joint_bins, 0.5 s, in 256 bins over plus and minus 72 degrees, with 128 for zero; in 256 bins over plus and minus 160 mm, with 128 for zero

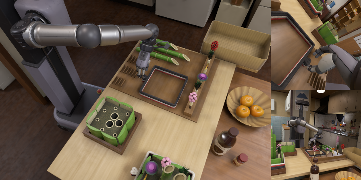R joints 102 1 56 66 101 100 -24, 522 -27 69, 0 -1 -100, -14 -99 1, 36, tips 12 15 104, 20 63 105, 5 64 105, -8 34 55. Torso joints 738. Base. Camera 720 -624 851, -22 52 -83, 94 33 -4

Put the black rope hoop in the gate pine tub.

125 129 127 128 126 124 128 113 128 128 128 128 128 128 128 128 128 128 128 128 128 128 128 128
